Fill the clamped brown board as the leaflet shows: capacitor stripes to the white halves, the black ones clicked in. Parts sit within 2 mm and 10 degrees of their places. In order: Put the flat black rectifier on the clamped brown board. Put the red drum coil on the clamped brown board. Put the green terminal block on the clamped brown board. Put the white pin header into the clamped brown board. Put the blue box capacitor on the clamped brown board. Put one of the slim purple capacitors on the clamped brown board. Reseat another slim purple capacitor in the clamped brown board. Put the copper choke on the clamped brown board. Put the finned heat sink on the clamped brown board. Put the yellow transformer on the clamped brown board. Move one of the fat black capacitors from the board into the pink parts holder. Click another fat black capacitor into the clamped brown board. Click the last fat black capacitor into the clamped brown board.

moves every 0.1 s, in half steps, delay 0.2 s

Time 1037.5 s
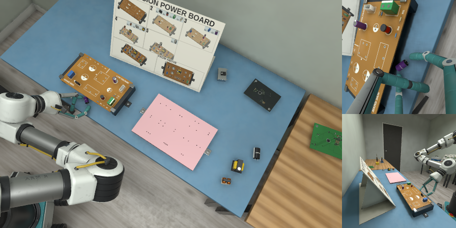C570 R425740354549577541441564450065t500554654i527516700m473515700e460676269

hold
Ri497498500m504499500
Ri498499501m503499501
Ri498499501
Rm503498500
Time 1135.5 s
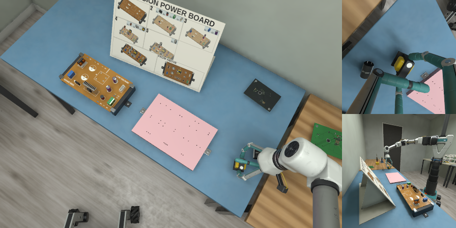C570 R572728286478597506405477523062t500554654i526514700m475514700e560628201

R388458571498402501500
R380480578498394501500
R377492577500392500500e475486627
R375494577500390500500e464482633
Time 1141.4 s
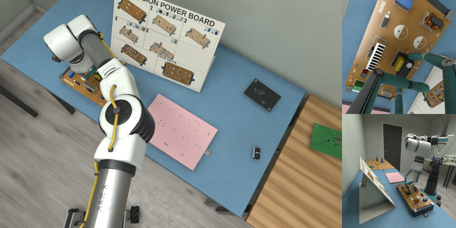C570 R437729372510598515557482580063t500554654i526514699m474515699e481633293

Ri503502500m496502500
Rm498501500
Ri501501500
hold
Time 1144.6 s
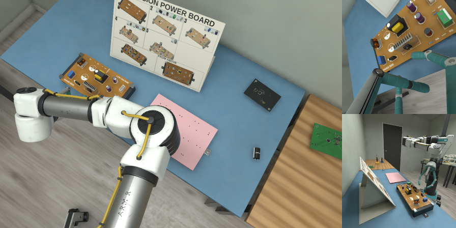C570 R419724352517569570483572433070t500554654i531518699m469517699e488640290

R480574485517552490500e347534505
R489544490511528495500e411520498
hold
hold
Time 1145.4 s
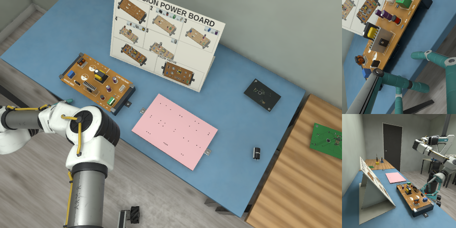C570 R417737349546559567466581452071t500554654i532518699m468518699e460647292

Ri501501500m499501500
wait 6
R513500518e497484504
R527504538499502498500e500478504
R537504553e511480504
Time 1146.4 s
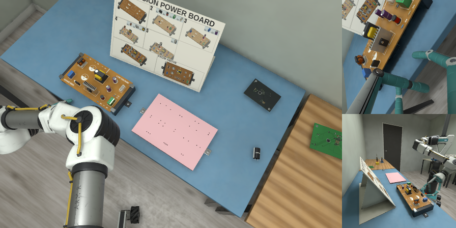C570 R417737350546559567466581452073t500554654i533519699m467519699e460647292

R537506553
R532504544
R524502533
R519502526
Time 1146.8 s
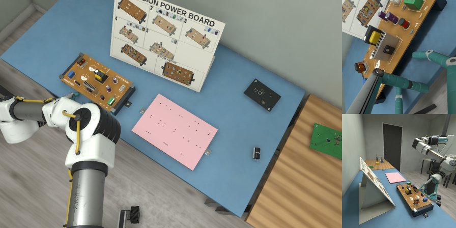C570 R424738359547559566466581452073t500554654i533519699m467519699e461644293

R515502522
R511500513
hold
hold
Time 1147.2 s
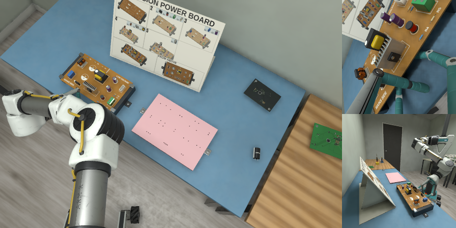C570 R427739363547559566466581452073t500554654i533519699m467519699e463645293

R497498499
hold
Ri496498500m503498500
hold
Rm503498500
Ri497498500m503498500
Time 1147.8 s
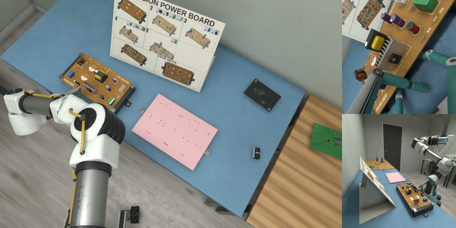C570 R427739364547559566466581452071t500554654i531518699m468518699e463645293

Ri497498500m503498500
R499496498i497498500m504498500
Ri497498500
Ri496498500m503498500
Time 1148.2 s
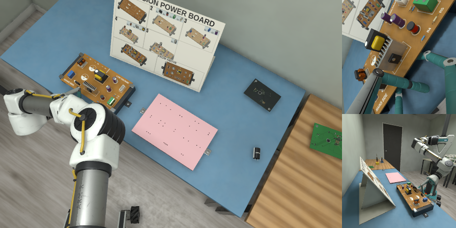C570 R427739364547559566466581452066t500554654i528516699m472516699e463645293

Rm503498500
Ri496498500m503498500
Ri496498500m504499500
Rm504500500
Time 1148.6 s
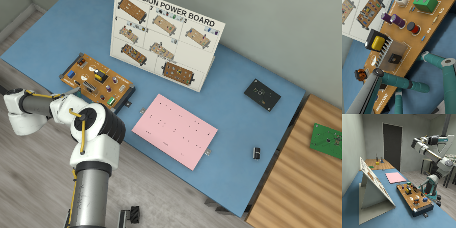C570 R427739364547559566466581452062t500554654i525514700m474514700e463645293

Ri494499499m505501500
Ri493499499m506501500
Rm507500499
Ri492499498
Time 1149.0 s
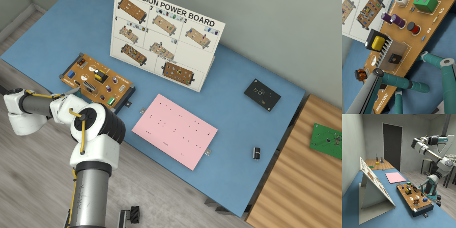C570 R427739364547559566466581452061t500554654i525513700m474514700e463645293

Ri492500498
hold
Ri493500499m508499499
Ri494499499m506499499
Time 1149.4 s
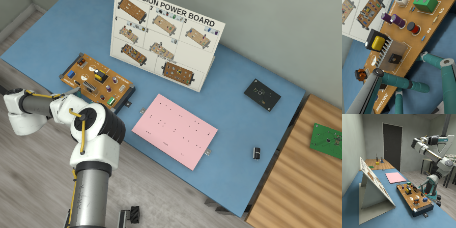C570 R427739364547559566466581452061t500554654i524513700m475515700e463645293

hold
hold
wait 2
R494494492
R489492485
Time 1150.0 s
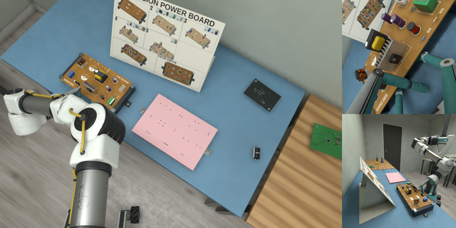C570 R427739364547559566466581452061t500554654i524514700m475515700e463645293

R482490476
R476492469
R473494462
R472496460
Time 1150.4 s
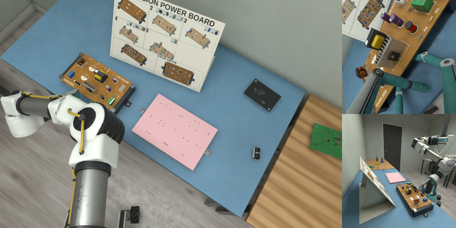C570 R425738360547559566466581452061t500554654i524514700m475515700e462644293

R472496460
R473496462
R481494474
R489496485
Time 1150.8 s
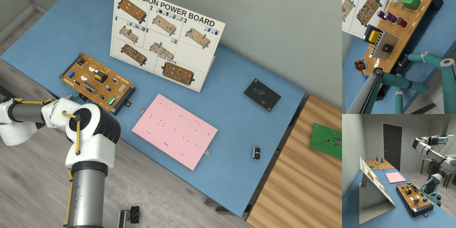C570 R420737354547559566466581452061t500554654i524514700m475515700e460645293

hold
hold
hold
hold
hold
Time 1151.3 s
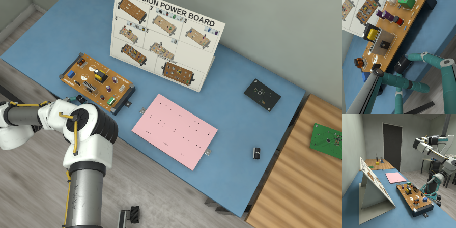C570 R419737352547559566466581452061t500554654i524514700m475515700e459645292

R514496487
R527496474
R537498467
R540498463
R547498460
R556498455e551486500
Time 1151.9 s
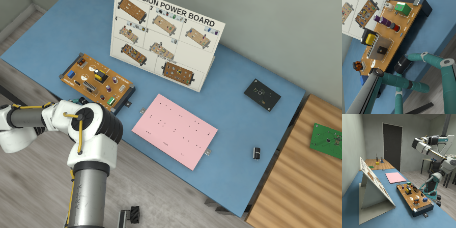C570 R424737348546559566466581452061t500554654i524514700m475515700e465644293

R563498450
R565498451
R565498451
R563498452
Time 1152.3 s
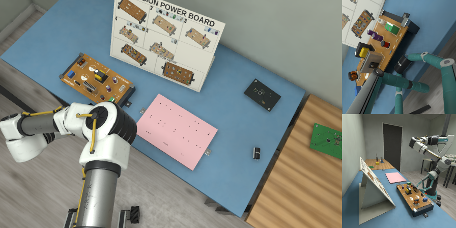C570 R434737341546559567466581452061t500554654i524514700m475515700e474642293

R559498456
R555496462
R554496465
R555498467e542488491
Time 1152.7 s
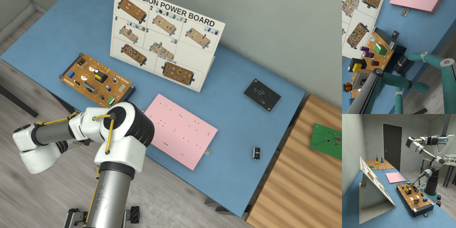C570 R445737333546559567466581452061t500554654i524514700m475515700e484641291

R549498472
R541498480
R539498484
R535498485
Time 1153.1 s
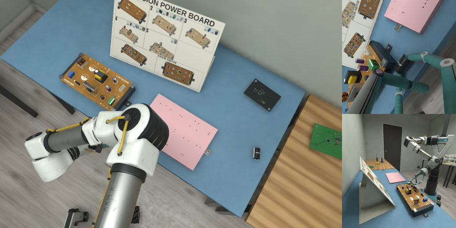C570 R454737328546559566466581452061t500554654i524514700m475515700e491639290

R526496490
hold
hold
hold
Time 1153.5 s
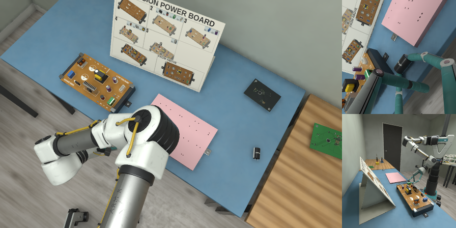C570 R460737326546559566466581452061t500554654i524514700m475515700e495638288

hold
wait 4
R499498498505500502500
R500500496510500502500
R500504496
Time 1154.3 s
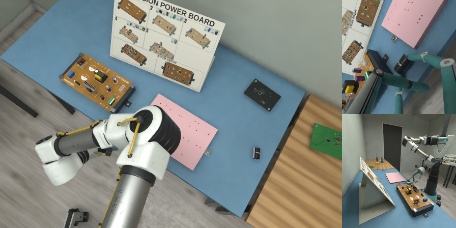C570 R460737326547559566466581452061t500554654i524514700m475515700e495638288

R500506496
R499504498
hold
hold
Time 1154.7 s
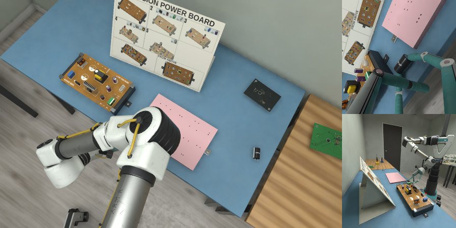C570 R461738326546556569466583455061t500554654i524514700m475515700e495640288

hold
Ri504502500m496502500
hold
Ri504502500m496502500
Ri504502500m497502500
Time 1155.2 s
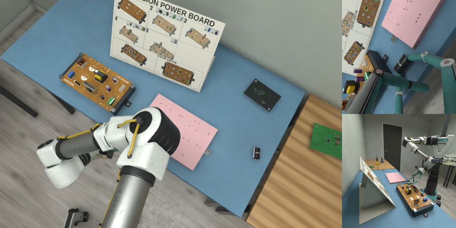C570 R461738326546556569466583455064t500554654i526515700m473516700e495640288

hold
Rm499501499
hold
hold
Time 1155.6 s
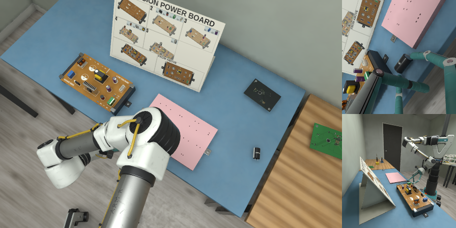C570 R461738326546556569466583455070t500554654i530517700m469518700e495640288

hold
R499482498
R499464498497504504500
R501446502481524516500
R504440505465546532500e561452480
R507446510454560548500e580454468
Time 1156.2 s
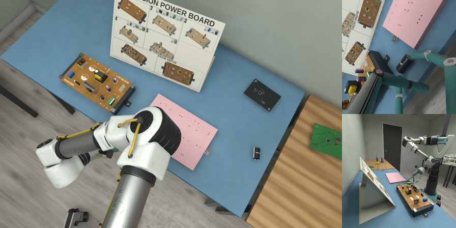C570 R461735326546558567464582455070t500554654i530517700m469518700e497636288

R511458508452566558500e588474458
R512470507458566565500
R516478506464566568500
R520486504472566571500
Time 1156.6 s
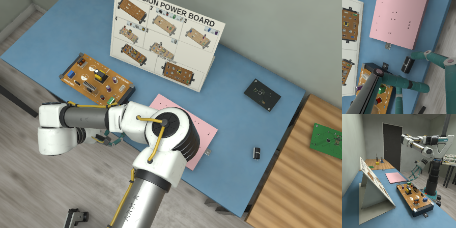C570 R462728325544584532428554456070t500554654i530517700m469518700e512631282

R523490502479568572500
R524496500487568575500
R524498495494568576500
R525502492503568576500
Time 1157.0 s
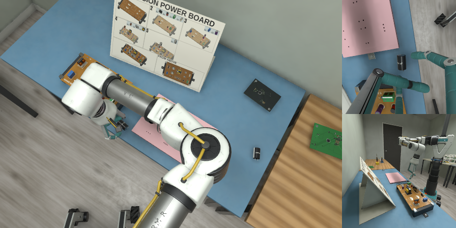C570 R464727323511599504402511486070t500554654i530517700m469518700e529635268

R523506489512568576500
R522512485520568575500
R518518482527566571500
R516526481532560562500
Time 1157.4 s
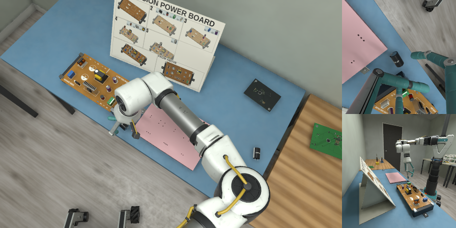C570 R465728323468594510410466526070t500554654i530517700m469518700e546641245

R509532482533556555500
R508534485530546543500e525512417
R506524490521530525500e512508452
R504512494i500501499e505506478
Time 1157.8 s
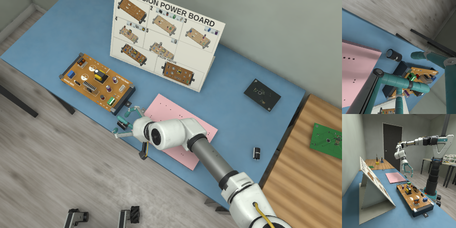C570 R466731323445573541442431544070t500554654i530517700m469518700e554643225

Re502506490
R490500494500502500500
hold
hold
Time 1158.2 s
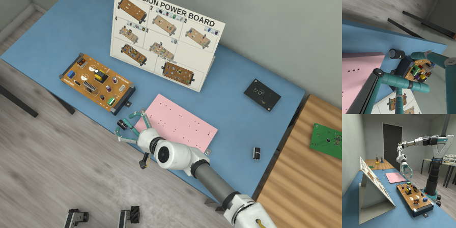C570 R468734323444566551452424544070t500554654i530518699m469518700e555643222

hold
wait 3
R493494499
hold
hold
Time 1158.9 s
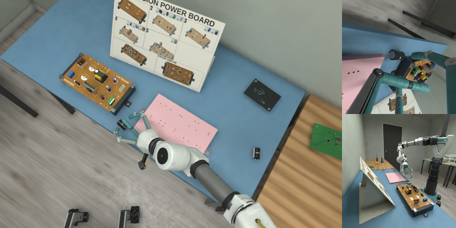C570 R467734322445566551452425545070t500554654i530518699m469518700e555643223

R493496499
hold
hold
Ri497497500m504498500
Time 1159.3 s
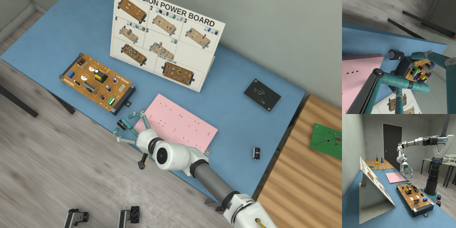C570 R467734323445566551452425545070t500554654i530518699m469518700e555643223

Ri493495500m508495500
hold
Rm504497500
hold
hold
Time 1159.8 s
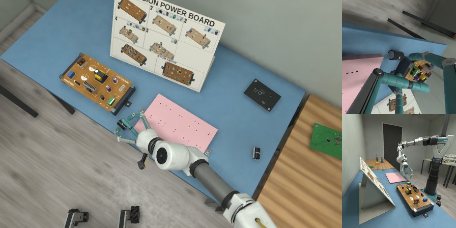C570 R467734323445566551452425545060t500554654i524514699m477514699e555643223

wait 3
R485520505496498495500
R476544514491498491500
R475552517491498491500
R482542513
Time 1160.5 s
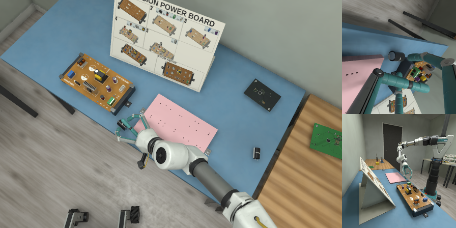C570 R465737323446568549450426546059t500554654i523513699m477513699e554645227

R491524504
hold
hold
hold
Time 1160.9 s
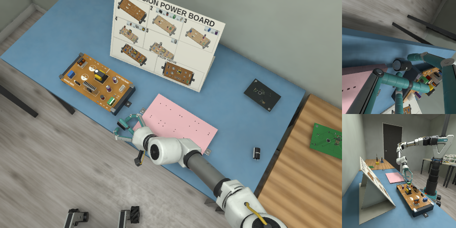C570 R464743325447570548448429547059t500554654i523513699m477513699e551647232

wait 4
R496496497
hold
hold
Ri497499501m503498500
hold
Rm503498500
Ri496498500m503498500
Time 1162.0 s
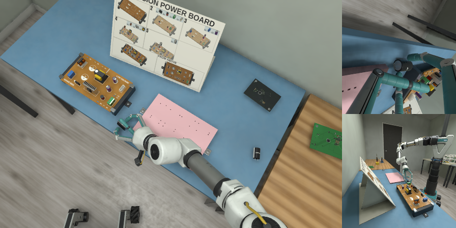C570 R464743325447570548448429547056t500554654i521513700m479512699e551647232

Ri496497499m503498500
Ri496497499m504498500
Ri497498500
Ri496498500m504498500
Rm504499500
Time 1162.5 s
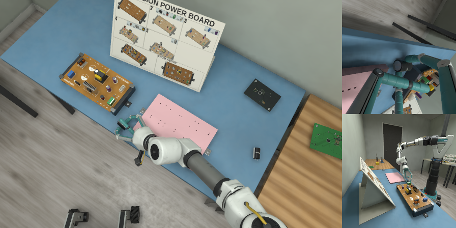C570 R464743325447570548448429547050t500554654i518510700m482510700e551647232

Ri495498499m505499499
Ri494498498m506499498
Ri493499498
Rm506499498
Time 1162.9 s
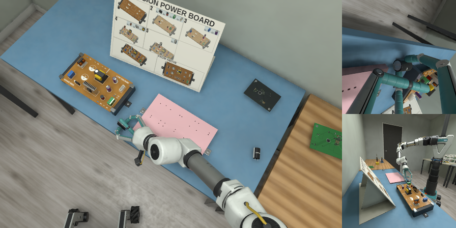C570 R464743325447570548448429547049t500554654i517509700m483509700e551647232

R496496497
R496486497
R496474497
R495464498
R495464498
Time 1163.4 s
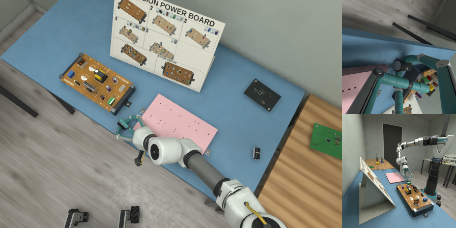C570 R464743325447570548448429547049t500554654i517509700m483509700e552646231

R494474496
R496484497
hold
hold
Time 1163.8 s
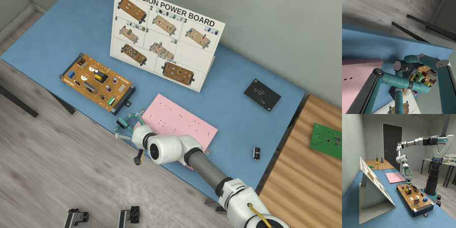C570 R464738325447570548448429547049t500554654i517509700m483509700e552644231

hold
R515458499488488484500
R536424501473478466500
R560412505461466446500
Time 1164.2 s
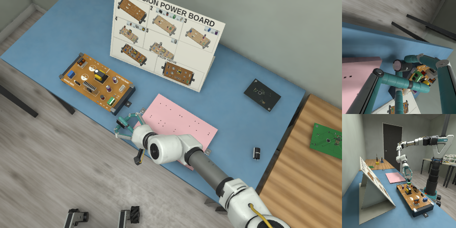C570 R465737325448572545446431548049t500554654i517509700m483509700e553643231

R574432502454460431500
R581456503454458422500
R581474503458456416500
R580486500462456412500
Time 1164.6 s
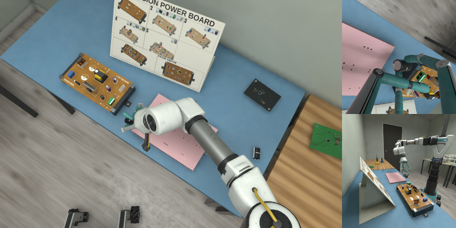C570 R478726324471594516417467544049t500554654i517509700m483509700e549635242

R579492498469456408500
R580496495476456407500
R578502492482456407500
R579512489488456406500e423486579
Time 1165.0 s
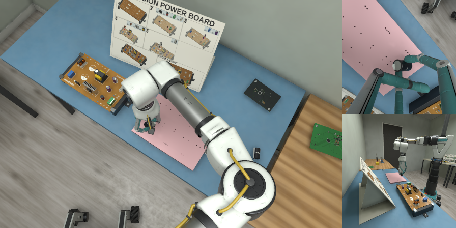C570 R495726322521598496405521521049t500554654i517509700m483509700e537630261

R574522489494458410500e428500568
R552528493498470436500
R525530497500484467500
R508520498
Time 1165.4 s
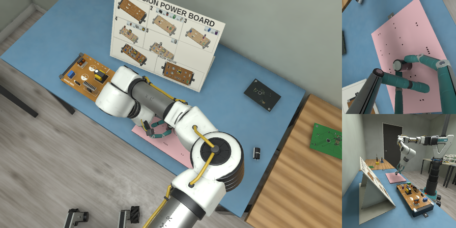C570 R511728321566575502425566498049t500554654i517509700m483509700e525629272

R501510497500498496500
hold
hold
hold
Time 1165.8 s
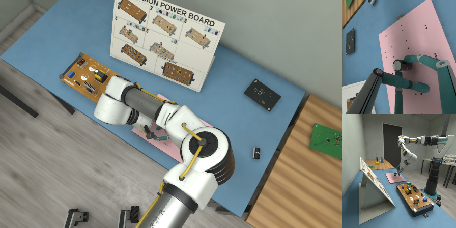C570 R513731321570571504429570496049t500554654i517509700m483509700e523631274

hold
hold
R499498498
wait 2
R499502498
R500506500
R500508500
R497508499
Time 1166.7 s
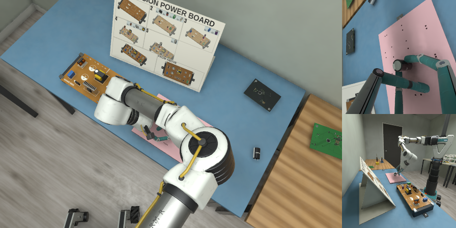C570 R513732321570571504429570496049t500554654i517509700m483509700e523631274

R496506497
hold
R499498498
hold
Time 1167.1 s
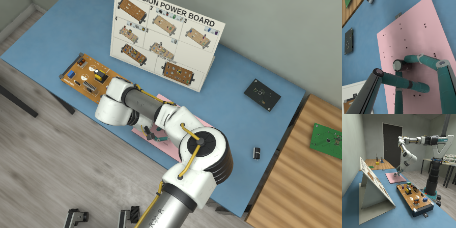C570 R513733321570571504429570496049t500554654i517509700m483509700e522632274

hold
hold
R497502499
R497506499
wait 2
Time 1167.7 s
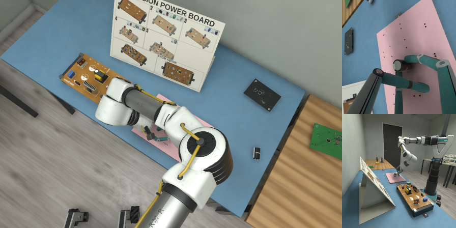C570 R513734321570571504429570496049t500554654i517509700m483509700e522633274

hold
Ri503502500m497502500
hold
Ri503501499m498501499
Ri503502500m497502500
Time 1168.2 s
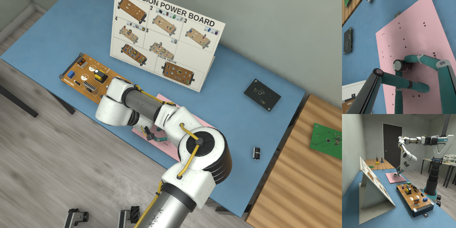C570 R513735322570571504429570496052t500554654i519511700m481511700e522633274

Ri502501500m498501500
Ri501501500
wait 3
R498472496
R498446496
R498428496
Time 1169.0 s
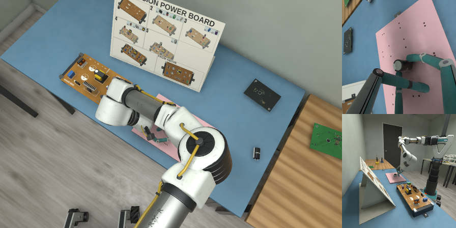C570 R513734322570571504429570496055t500554654i521512699m479512699e522632274

R498432496
R499454498500502500500
R497476499
hold
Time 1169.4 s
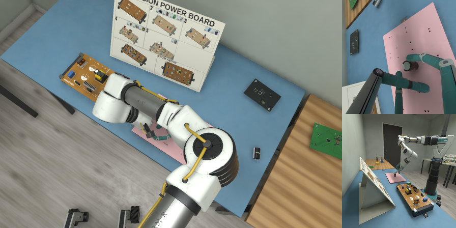C570 R513724321570572504429570496055t500554654i521512699m479512699e525627272

hold
hold
hold
B499494506
B499484517
